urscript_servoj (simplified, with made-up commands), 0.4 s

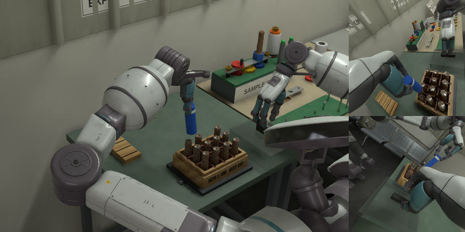R joints 113 76 -59 106 125 -86 -58, 618 -375 140, 0 5 -100, 1 100 5, 36, tips 21 30 154, 34 86 155, 9 86 155. L joints 143 33 -81 105 93 -65 32, 717 -80 257, -6 -12 -99, -70 71 -5, 17, tips 21 -31 153, 23 -82 155, 9 -55 78. Torso joints 243. Base. Camera -321 857 1126, 64 -54 -55, -63 -78 3
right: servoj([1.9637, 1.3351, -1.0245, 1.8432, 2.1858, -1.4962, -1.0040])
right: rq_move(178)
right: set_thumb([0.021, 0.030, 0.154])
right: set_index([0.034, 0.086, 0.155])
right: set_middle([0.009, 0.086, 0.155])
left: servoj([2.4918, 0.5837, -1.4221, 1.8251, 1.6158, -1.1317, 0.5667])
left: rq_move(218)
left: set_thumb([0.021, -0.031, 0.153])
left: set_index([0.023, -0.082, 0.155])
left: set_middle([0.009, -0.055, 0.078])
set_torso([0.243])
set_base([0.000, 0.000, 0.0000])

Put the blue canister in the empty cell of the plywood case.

right: servoj([1.9600, 1.3355, -1.0268, 1.8453, 2.1846, -1.4912, -1.0053])
right: set_middle([0.009, 0.085, 0.154])
left: servoj([2.4696, 0.4675, -1.4319, 1.7766, 1.5727, -1.0926, 0.6516])
left: rq_move(251)
left: set_thumb([0.022, -0.043, 0.151])
left: set_index([0.025, -0.070, 0.152])
set_torso([0.245])
set_base([0.000, 0.000, 0.0001])
